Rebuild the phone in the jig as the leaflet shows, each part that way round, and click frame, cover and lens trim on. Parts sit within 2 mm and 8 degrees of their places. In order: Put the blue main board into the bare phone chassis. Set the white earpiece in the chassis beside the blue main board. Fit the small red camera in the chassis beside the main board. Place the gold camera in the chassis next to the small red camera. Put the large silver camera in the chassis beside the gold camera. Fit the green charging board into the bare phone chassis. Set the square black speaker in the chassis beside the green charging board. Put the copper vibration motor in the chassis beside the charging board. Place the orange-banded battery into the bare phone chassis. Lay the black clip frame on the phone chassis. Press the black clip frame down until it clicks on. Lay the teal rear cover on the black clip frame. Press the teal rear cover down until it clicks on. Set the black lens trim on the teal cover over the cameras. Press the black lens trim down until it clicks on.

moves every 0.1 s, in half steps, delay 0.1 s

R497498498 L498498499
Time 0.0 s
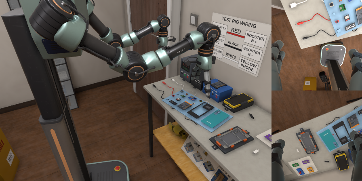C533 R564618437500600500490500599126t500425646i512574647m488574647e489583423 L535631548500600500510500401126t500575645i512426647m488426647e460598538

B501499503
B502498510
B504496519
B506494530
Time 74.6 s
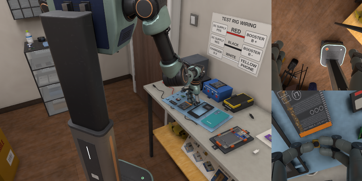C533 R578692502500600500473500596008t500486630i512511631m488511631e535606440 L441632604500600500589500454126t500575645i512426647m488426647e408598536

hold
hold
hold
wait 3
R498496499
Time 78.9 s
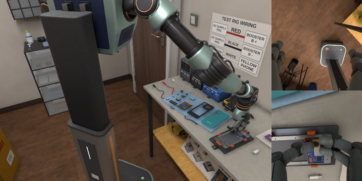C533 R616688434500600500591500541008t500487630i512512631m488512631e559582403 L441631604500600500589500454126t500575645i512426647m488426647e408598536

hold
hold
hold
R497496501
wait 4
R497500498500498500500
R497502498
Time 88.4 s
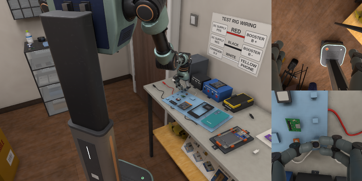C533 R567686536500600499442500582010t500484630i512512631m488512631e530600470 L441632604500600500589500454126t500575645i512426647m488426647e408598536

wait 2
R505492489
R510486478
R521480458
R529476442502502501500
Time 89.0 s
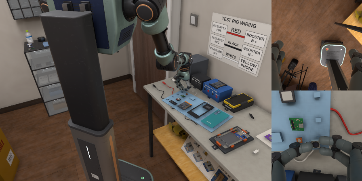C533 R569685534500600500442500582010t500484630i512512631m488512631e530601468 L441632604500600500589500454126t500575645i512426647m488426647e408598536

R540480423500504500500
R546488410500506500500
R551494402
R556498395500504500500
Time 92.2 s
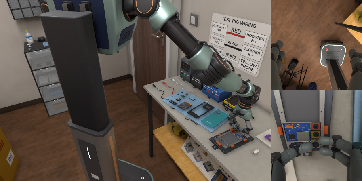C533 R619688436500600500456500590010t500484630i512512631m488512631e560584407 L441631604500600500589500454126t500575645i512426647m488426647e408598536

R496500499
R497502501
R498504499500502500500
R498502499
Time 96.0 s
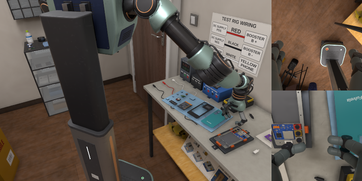C533 R612682447497600498456500590039t500471629i512527631m488527631e560583405 L441631604500600500589500454126t500575645i512426647m488426647e408598536

R437496595496500507500
R434498598494500508500
R434498598494498508500
R434498603494498508500
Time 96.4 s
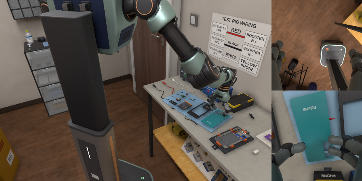C533 R600682467492600494455501589039t500471630i512528631m488527631e554593416 L441631604500600500589500454126t500575645i512426647m488426647e408598536

R434498598494498508500
R433498600494498508500
R434498598496498507500
R434498598496500507500
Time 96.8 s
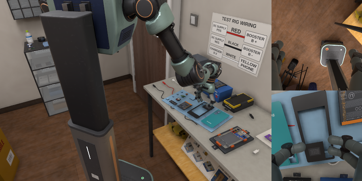C533 R587682488486599490454502589039t500471630i512528631m488528631e547601434 L441631604500600500589500454126t500575645i512426647m488426647e408598536

R434498598494500508500
R439502591496498507500
R443506585496498507500
R453510570497498505500
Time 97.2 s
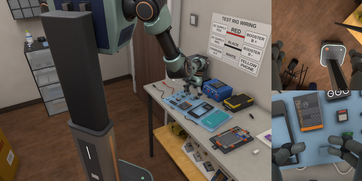C533 R574682508481597487453503588039t500471630i512528631m488528631e540603453 L441631604500600500589500454126t500575645i512426647m488426647e408598536

R463510555498500503500
R475512534499500502500
R485510519
R493508507
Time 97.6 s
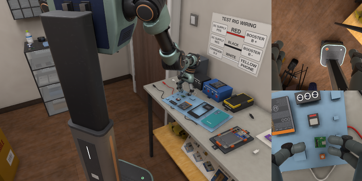C533 R566685520478596484452503588039t500471630i512528631m488528631e537599467 L441632604500600500589500454126t500575645i512426647m488426647e408598536

R499504502
R501500498
hold
hold
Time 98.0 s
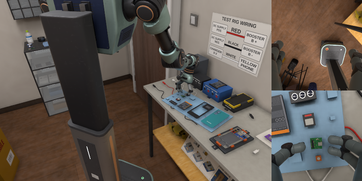C533 R566686522478596485452503588039t500471630i512528631m488528631e537598469 L441632604500600500589500454126t500575645i512426647m488426647e408598536

R499498497
hold
R501498496
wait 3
R499512497499500502500t500507500i500495500m500494500
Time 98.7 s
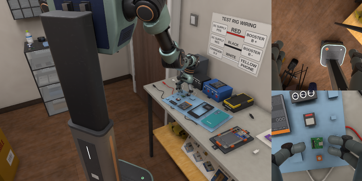C533 R566686521478596485452503588039t500471630i512528631m488528631e537598469 L441632604500600500589500454126t500575645i512426647m488426647e408598536

R499524497
R498524499t500505500i500495500m500494500
R498516499t500502500i500495500m500494500
Rt500501500i500495500m500494500
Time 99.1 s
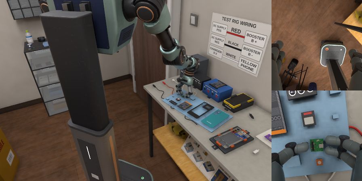C533 R566691521477596484452503588027t500477630i512522631m488521631e539596473 L441632604500600500589500454126t500575645i512426647m488426647e408598536

Rt500502500i500495500m500494500
R498498496t500503500i500495500m500494500
Rt500504500i500495500m500494500
Rt500499499i500495499m500500499
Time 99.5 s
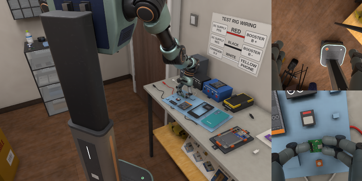C533 R566691521477596484452503588020t500479630i512516631m488516632e539595473 L441631604500600500589500454126t500575645i512426647m488426647e408598536

Ri500495500
Rt500502498i500499499m500497498
Rt500505499i500499499m500495499
hold
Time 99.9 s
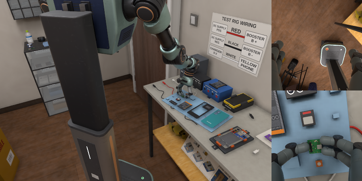C533 R566691521477596484452503588019t500478629i512514631m488515630e539595473 L441632604500600500589500454126t500575645i512426647m488426647e408598536

hold
Ri500498499
R497498498
R497496498
R498492499
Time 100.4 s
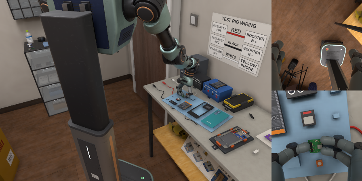C533 R566691521478596484452503588018t500479630i512514631m488514631e539596473 L441632604500600500589500454126t500575645i512426647m488426647e408598536

R498486499
R499480497
R498478496
R499480497
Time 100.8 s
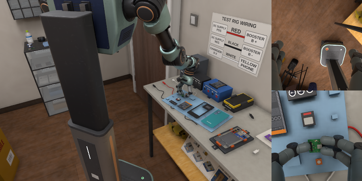C533 R566690521477596484452503588017t500480630i512514631m488514631e538597472 L441632604500600500589500454126t500575645i512426647m488426647e408598536

hold
hold
hold
R502492489502496501500
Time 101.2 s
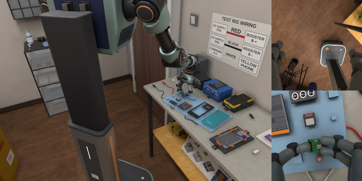C533 R566687521477596484452503588017t500480630i512514631m488514631e538598470 L441632604500600500589500454126t500575645i512426647m488426647e408598536

R503486478502492501500
R508478460501486498500
R511476445502478497500
R516480426503472495500
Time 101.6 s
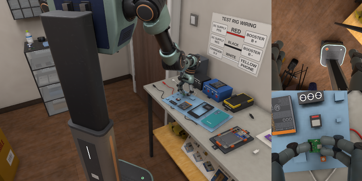C533 R567685517478596484448503585017t500480630i512514631m488514631e537601465 L441632604500600500589500454126t500575645i512426647m488426647e408598536

R520486412505468496500
R522492402505464496500
R525496399505460496500
R523500397505460496500
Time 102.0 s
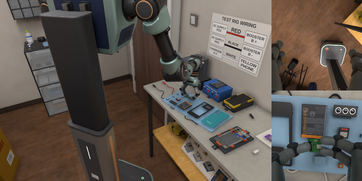C533 R571682500486597483430502571016t500480630i512514631m488513631e536605446 L441632604500600500589500454126t500575645i512426647m488426647e408598536

R524500396508458496500
R524498396508460496500
R525498399507460497500
R524498396506460499500
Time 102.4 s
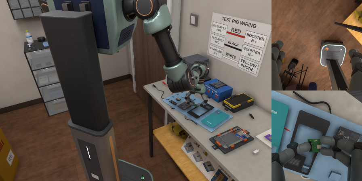C533 R575682482493598484414502551016t500480630i512514631m488513631e539604423 L441632604500600500589500454126t500575645i512426647m488426647e408598536

R525498399507460500500
R524498396508460498500
R524500396508460498500
R524500396507460500500
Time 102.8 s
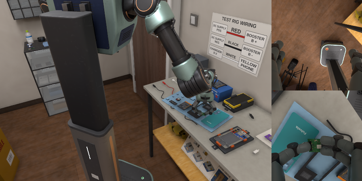C533 R581682459499599488402501522016t500480630i512514631m488513631e545592402 L441631604500600500589500454126t500575645i512426647m488426647e408598536

R526498397509460501500
R526498397509460501500
R525500399508460503500
R521506404506462502500m500498499
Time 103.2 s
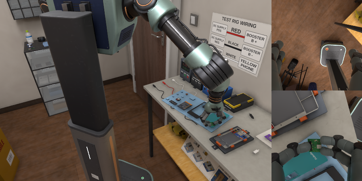C533 R586682437501600494400501493016t500480630i512514630m488513631e554573387 L441631604500600500589500454126t500575645i512426647m488426647e408597536

R520510412506466502500t500502499i500499499
R517512427506472502500
R516514441504478501500
R508514460502484501500
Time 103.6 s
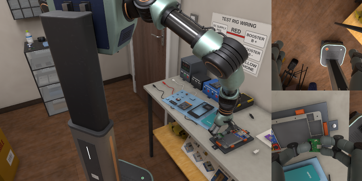C533 R590684420500600499405500469016t500480630i512514630m488513631e559562383 L441631604500600500589500454126t500575645i512426647m488426647e408597536

R503514478502490501500
R499510490
R498506496
hold
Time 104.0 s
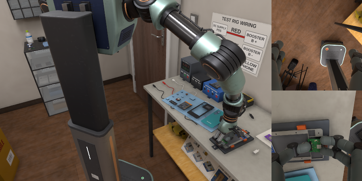C533 R592687414500600500408500461016t500480630i512514630m488513631e557564383 L441631604500600500589500454126t500575645i512426647m488426647e408597536

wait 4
R497498501
hold
hold
hold
R497500501500498500500
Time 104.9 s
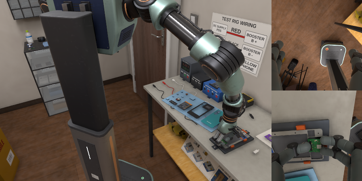C533 R592688414500600500408500461016t500480630i512514630m488513631e556565383 L441631604500600500589500454126t500575645i512426647m488426647e408597536

R496500499500494500500
R497502498
hold
R498500499
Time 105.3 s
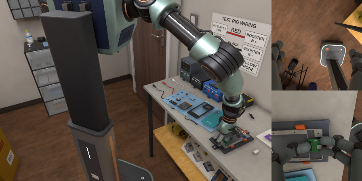C533 R592688414500600500409500459016t500480630i512514630m488513631e556566383 L441631604500600500589500454126t500575645i512426647m488426647e408597536

hold
R498500499
hold
hold
hold
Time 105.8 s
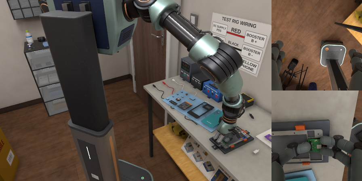C533 R592689414500600500409500459016t500480630i512514630m488513631e555566383 L441631604500600500589500454126t500575645i512426647m488426647e408597536

Rt500501499m500499500
Rt500501500i500499500m500499500
Rt500498500i500502500m500502500
Rt500497500i500503500m500503500
Rt500495500i500505500m500505500
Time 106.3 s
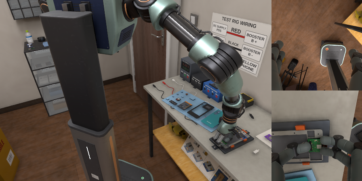C533 R592689414500600500409500459016t500480630i512514630m488513631e555566383 L441631604500600500589500454126t500575645i512426647m488426647e408597536

Rt500495500i500507500m500509500
Rt500498500i500506500m500507500
hold
hold
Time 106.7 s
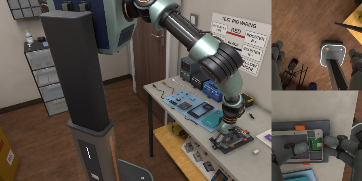C533 R592689414500600500409500459029t500475630i512521630m488521631e555566383 L441631604500600500589500454126t500575645i512426647m488426647e408597536

Ri500501500
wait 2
R496498499
R492496497
R491496496
R493498496
